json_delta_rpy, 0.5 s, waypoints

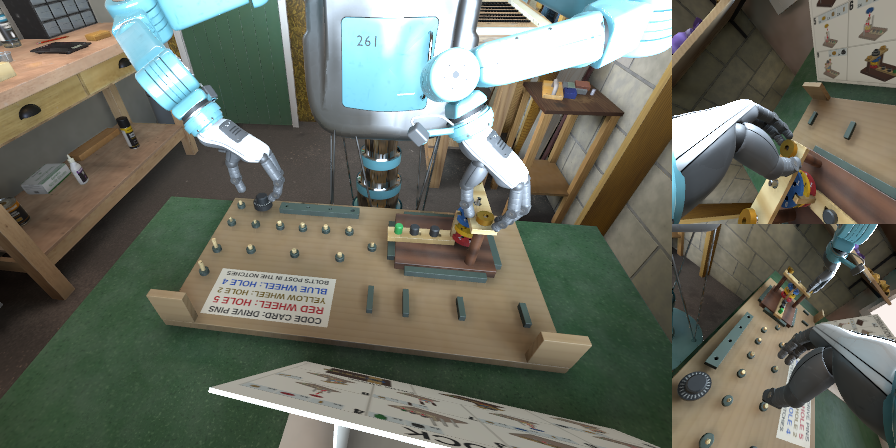R 437 -223 939, 0 0 -100, 18 98 0, 52, tips 15 13 124, 24 80 125, 7 80 125. L 483 175 948, 0 0 -100, -44 -90 0, 30, tips 15 -25 124, 24 -69 126, 6 -69 125. Base. Camera 925 5 1306, -74 -12 -66, -14 99 -3

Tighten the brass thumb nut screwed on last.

{"right": {"position": {"x": -0.1, "y": 0.2, "z": 0.4}, "grip": 0.55, "thumb": {"thumb_x": 0.2, "thumb_y": -0.8, "thumb_z": 0.0}, "index": {"index_x": 0.0, "index_y": 0.2, "index_z": 0.0}, "middle": {"middle_x": 0.0, "middle_y": 0.1, "middle_z": 0.0}}, "left": {"position": {"x": 0.5, "y": 0.6, "z": 0.1}, "rotation": {"roll": 0.0, "pitch": 0.1, "yaw": -0.5}, "grip": 0.23, "thumb": {"thumb_x": 0.0, "thumb_y": -3.6, "thumb_z": 0.6}, "index": {"index_x": 0.0, "index_y": 6.0, "index_z": 0.0}, "middle": {"middle_x": 0.0, "middle_y": 4.7, "middle_z": 0.6}}, "base": {"forward": -0.1, "left": -0.2, "turn_left": 0.0}}
